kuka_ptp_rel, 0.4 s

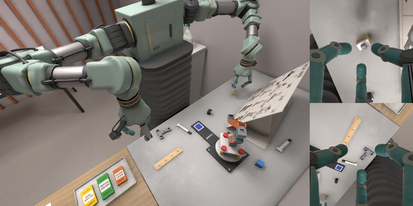R joints 116 64 -112 122 -113 103 23, 399 -323 316, 0 0 -100, -100 0 0, 50, tips 0 -33 146, 29 16 146, -29 17 146. L joints 68 72 -101 119 90 -78 -82, 347 378 84, 0 0 -100, 91 41 0, 37, tips 0 27 146, 23 -13 147, -23 -13 146. Torso joints 436. Base. Camera 675 -383 725, -63 30 -72, 56 82 -14

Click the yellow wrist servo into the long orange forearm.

R: GRIP(50.2)
L: PTP_REL {A1 -1.54, A2 -1.55, A3 -0.24, A4 -1.63, A5 -1.78, A6 1.64, A7 0.00}
L: GRIP(37.1)
